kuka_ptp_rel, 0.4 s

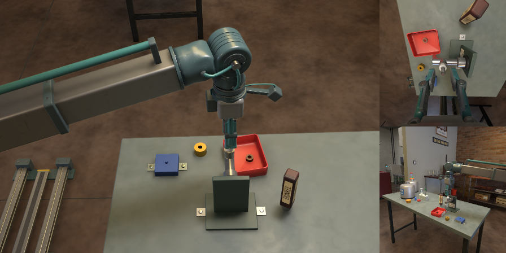R joints -43 97 202 203 0 -97 -169, 679 586 182, 0 0 -100, 53 -85 0, 34. Torso joints 595. Base. Camera 973 -19 919, -38 58 -72, 87 49 -7

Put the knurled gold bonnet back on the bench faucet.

PTP_REL {A1 -3.51, A2 -0.14, A3 -8.4, A4 -8.5, A5 -0.01, A6 0.19, A7 3.02}
GRIP(49.5)
